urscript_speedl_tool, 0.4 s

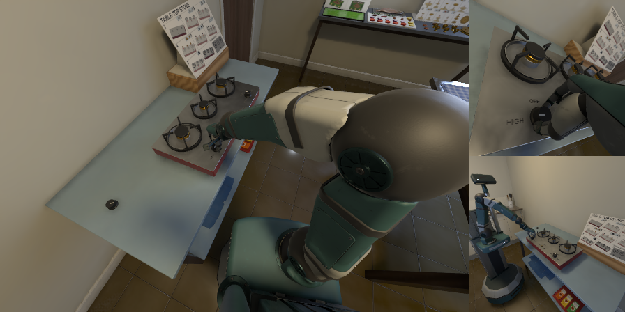R -77 554 410, -3 100 -5, -47 3 88, 15, tips 14 26 124, 16 68 125, 6 45 62. Base. Camera 658, 0 84 54, 100 0 0

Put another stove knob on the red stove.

speedl(in_tool([-0.003, -0.001, 0.000, -0.09, 0.42, 0.56]), a=5)
rq_move(254)
set_thumb([0.002, 0.000, 0.000])
set_index([0.000, 0.000, 0.000])
set_middle([0.000, 0.000, 0.000])
set_base([0.000, 0.000, 0.000])
